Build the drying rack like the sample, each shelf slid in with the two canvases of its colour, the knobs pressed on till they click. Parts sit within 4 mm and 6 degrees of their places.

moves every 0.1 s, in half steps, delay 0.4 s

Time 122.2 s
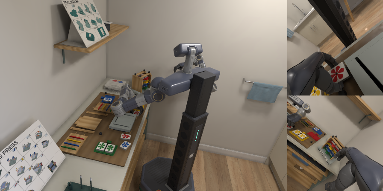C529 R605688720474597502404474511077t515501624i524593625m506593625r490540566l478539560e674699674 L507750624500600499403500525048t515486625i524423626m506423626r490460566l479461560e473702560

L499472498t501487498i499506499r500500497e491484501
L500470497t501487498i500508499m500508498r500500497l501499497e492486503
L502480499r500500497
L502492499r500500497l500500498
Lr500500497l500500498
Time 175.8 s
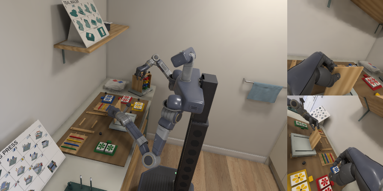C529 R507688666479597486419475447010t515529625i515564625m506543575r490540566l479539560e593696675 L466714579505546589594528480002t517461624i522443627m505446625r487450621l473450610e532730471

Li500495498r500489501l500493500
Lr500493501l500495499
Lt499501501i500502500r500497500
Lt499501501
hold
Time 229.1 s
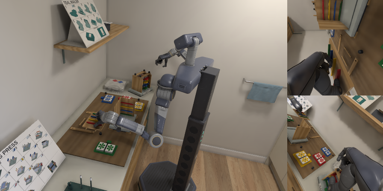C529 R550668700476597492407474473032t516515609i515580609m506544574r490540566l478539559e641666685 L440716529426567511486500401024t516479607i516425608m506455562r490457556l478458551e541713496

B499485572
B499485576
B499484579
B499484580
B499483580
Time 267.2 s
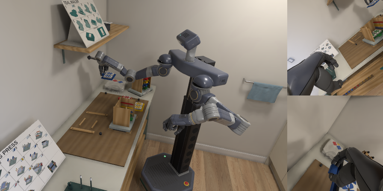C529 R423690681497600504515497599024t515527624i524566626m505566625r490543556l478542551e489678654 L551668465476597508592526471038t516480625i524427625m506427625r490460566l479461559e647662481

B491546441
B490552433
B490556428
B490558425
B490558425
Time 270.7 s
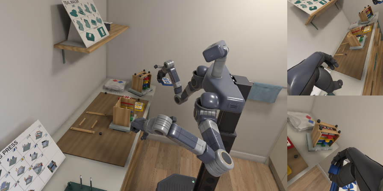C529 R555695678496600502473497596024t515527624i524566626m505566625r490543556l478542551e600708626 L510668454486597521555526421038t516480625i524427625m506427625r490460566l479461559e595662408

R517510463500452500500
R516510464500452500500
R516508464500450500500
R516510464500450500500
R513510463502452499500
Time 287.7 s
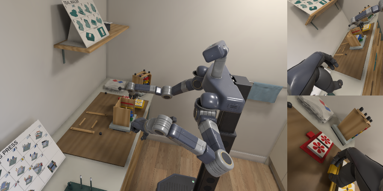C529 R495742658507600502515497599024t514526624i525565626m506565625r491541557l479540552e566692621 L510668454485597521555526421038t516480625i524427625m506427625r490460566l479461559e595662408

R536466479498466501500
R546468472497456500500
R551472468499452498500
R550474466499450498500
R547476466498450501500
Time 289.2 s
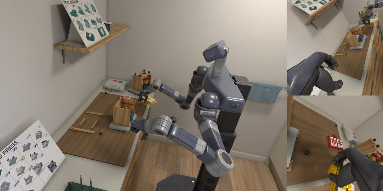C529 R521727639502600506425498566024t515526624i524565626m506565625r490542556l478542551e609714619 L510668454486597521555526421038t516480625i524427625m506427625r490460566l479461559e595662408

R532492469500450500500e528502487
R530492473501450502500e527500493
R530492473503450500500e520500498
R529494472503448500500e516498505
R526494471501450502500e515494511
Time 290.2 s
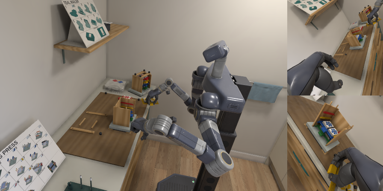C529 R537722622493600507403495477024t515526624i524565626m506565625r490542556l478542551e625717611 L510668454486597521555526421038t516480625i524427625m506427625r490460566l479461559e595662408

R518496474502450503500
R516496474502450503500
R514496475502450503500
R511496475502452503500e490480537
R510496470502452503500e487480537
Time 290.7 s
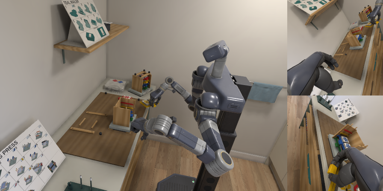C529 R542721614488599505424494435024t515526624i524565626m506565625r490542556l478542551e627714617 L510668454486597521555526421038t516480625i524427625m506427625r490460566l479461559e595662408

R511494450502456503500e480488524
R504492428502464503500e474496512
R484490410501480502500e459500505
R463490405e443498507
R446494418e432492512
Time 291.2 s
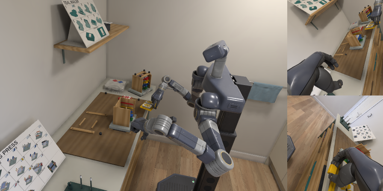C529 R545720605484599500466495406024t515526624i524565626m506565625r490542556l478542551e623709627 L510668454486597521555526421038t516480625i524427625m506427625r490460566l479461559e595662408

R439498440e429486515
R446504467
R459510491
R478508501
hold
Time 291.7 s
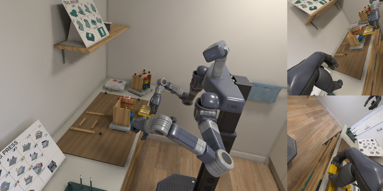C529 R538718584483599499479496402024t515526624i524565626m506565625r490542556l478542551e611708629 L510668454486597521555526421038t516480625i524427625m506427625r490460566l479461559e595662408

hold
hold
R502498503502496503500
R501498504502494503500
R494498505
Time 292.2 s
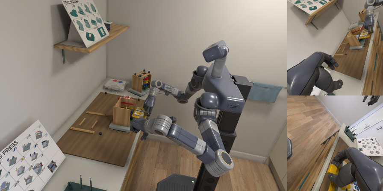C529 R529720580483599499479495402024t515526624i524565626m506565625r490542556l478542551e603706630 L510668454485597521555526421038t516480625i524427625m506427625r490460566l479461559e595662408

R482498506501498502500t504538483r500501500
R475498506501500502500
R475498506
R484498505
hold
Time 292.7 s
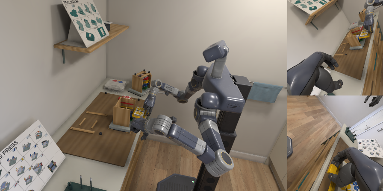C529 R528720580482598499481496402024t515526624i524565626m506565625r490542556l478542551e602705631 L510668454486597521555526421038t516480625i524427625m506427625r490460566l479461559e595662408

hold
hold
hold
R486502505499500498500
R469506508499502496500
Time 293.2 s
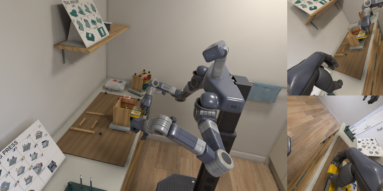C529 R523720581482598500481496402024t515526624i524565626m506565625r490543556l478542551e598703632 L509668454486597521555526421038t516480625i524427625m506427625r490460566l479461559e595662408

R457506509499502496500
R454504511
R454500511499500498500
R455498510
R457498512e462474505
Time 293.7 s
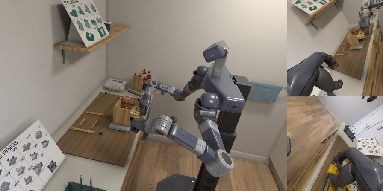C529 R518721582484599500480496402024t515526624i524565626m506565625r490543556l478542551e593701633 L510668454485597521555526421038t516480625i524427625m506427625r490460566l479461559e595662408

R457498512
R460500509
R467498506
R477498506
R485498506
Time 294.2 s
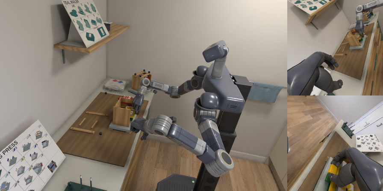C529 R507721585486599499480496402024t515526624i524565626m506565625r490543556l478542551e584696633 L510668454486597521555526421038t516480625i524427625m506427625r490460566l479461559e595662408

R492498503
hold
hold
hold
R503500500500500500500t502520494i499489497m500491497
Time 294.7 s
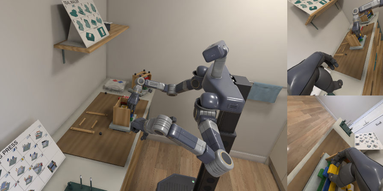C529 R498721586486599499480496402024t515526624i524565626m506565625r490543556l478542551e578692633 L509668454486597521555526421038t516480625i524427625m506427625r490460566l479461559e595662408

Rt501500500i500499500m500499500
R501498502t500499500i500502500m500501500
Rt500498500i500503500m500503500
Rt500498500i500504500m500504500
Rt500495500i500506500m500507500r500499502l500499501
Rt500496500m500504500r500497503l501497503
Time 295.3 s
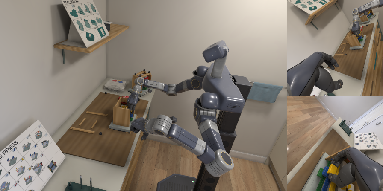C529 R497721586486599499480496402027t515524624i524565626m506566626r490543556l478542551e577692633 L510668454486597521555526421038t516480625i524427625m506427625r490460566l479461559e595662408

Rt500498500r500499505l500498504
Rt500501500i499501500r500499504l500500505
Rl501500505
Rr500500502l501499504
Rr500500502l501499503
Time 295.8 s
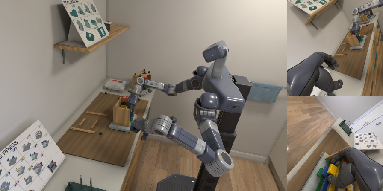C529 R497721587486599499480496402038t515520624i524572626m506573626r490542558l478541552e577692633 L510668454486597521555526421038t516480625i524427625m506427625r490460566l479461559e595662408

Rr500500502
Rr500500502
Rr500500502
R508500501r500500502
R519500499
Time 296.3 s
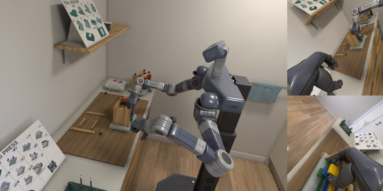C529 R497721586486599499480496402037t515521624i523573626m506573626r490541563l479539559e577692633 L510668454486597521555526421038t516480625i524427625m506427625r490460566l479461559e595662408

R529498496
R535498494
R541488492
R547470493
R538444495e506484518
R520416498
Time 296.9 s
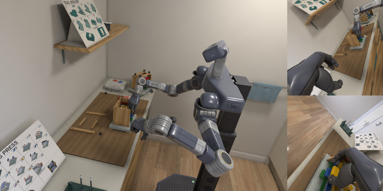C529 R501721586485599499480496402037t515521624i523573626m506573626r490541566l479539560e580694633 L510668454486597521555526421038t516480625i524427625m506427625r490460566l479461559e595662408

R507404500
R502408499
R502422499
R503440500
R504462502
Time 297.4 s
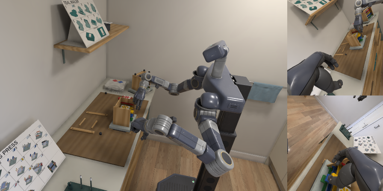C529 R510707584485599499480496402037t515521624i523573626m506573626r490541566l479539560e583692636 L510668454485597521555526421038t516480625i524427625m506427625r490460566l479461559e595662408

hold
hold
R501500502
hold
B503498500
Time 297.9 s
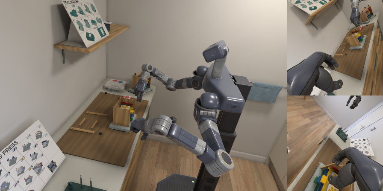C529 R510691584486599499480496402037t515521624i523573626m506573626r490541566l479539560e576683639 L510668454486597521555526421038t516480625i524427625m506427625r490460566l479461559e595662408

B512495499
B524491498
B535487497
B543483496
B549481495
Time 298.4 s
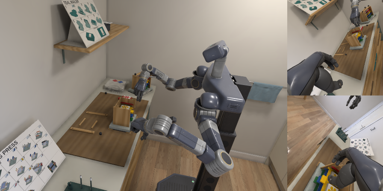C529 R509690585485599499480496402037t515521624i523573626m506573626r490541566l479539560e574683640 L509668454485596522555526421038t516480625i524427625m506427625r490460566l479461559e593662409

B550480495
B548481495
B543483496
B534487497
B523491498
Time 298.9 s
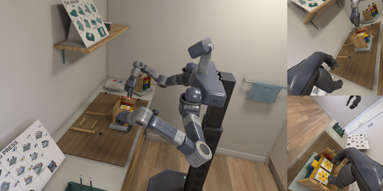C529 R489691599486599499479496402037t515521624i523573626m506573626r490541566l479539560e559683650 L487668468486597522554526420038t516480625i524427625m506427625r490460566l479461559e575662419

B511496499
hold
hold
hold
hold
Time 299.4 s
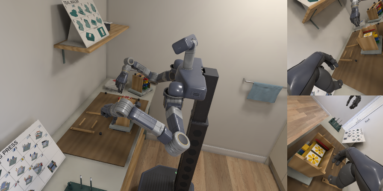C529 R473691612486599499478496403037t515521624i523573626m506573626r490541566l479539560e541683664 L469668481486597521553525419038t516480625i524427625m506427625r490460566l479461559e555662432

hold
hold
hold
hold
hold
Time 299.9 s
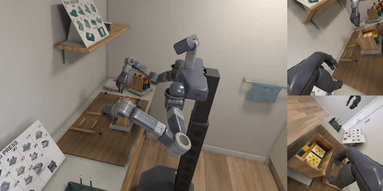C529 R473691610486599499478496403037t515521624i523573626m506573626r490541566l479539560e541683663 L470668480486597522553526419038t516480625i524427625m506427625r490460566l479461559e554662432

R501506512498512501500t500499500i500501500m500501500
R499514523494524502500m500502500
R499520533491538504500
R498524541490548503500t500499500
R499528546490552503500
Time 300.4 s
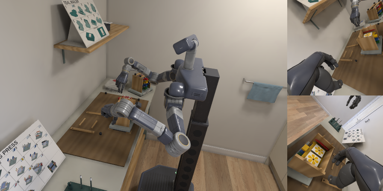C529 R474691611485599499477496403037t515521624i523573626m506573626r490541566l479539560e541683664 L470668480486597522553526419038t516480625i524427625m506427625r490460566l479461559e554662432

R499530546491556504500
R497530547491556504500e555542484
R497530547490556503500
R497530547491556501500
R497530547492556503500
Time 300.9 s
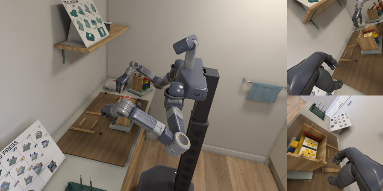C529 R472698622482598498436486425040t515520624i523574626m506575626r490541566l479539560e556695662 L470668480486597522553526419038t516480625i524427625m506427625r490460566l479461559e554662432

R497530547492556503500
R497530547493556500500
R497530547493556500500
R497530547493556500500
R497530547494556499500e504518472
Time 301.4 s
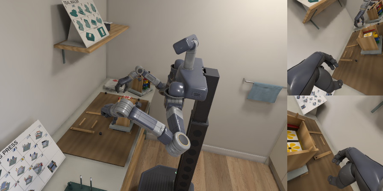C529 R471706634479598499409480464040t515519624i523574626m506575626r490541566l479539560e566704656 L470668480486597522553526419038t516480625i524427625m506427625r490460566l479461559e554662432

R494530546496556498500e496512478
R494530546496558498500e489510481
R495530548494558499500
R495530548496556498500
R494530546495556496500
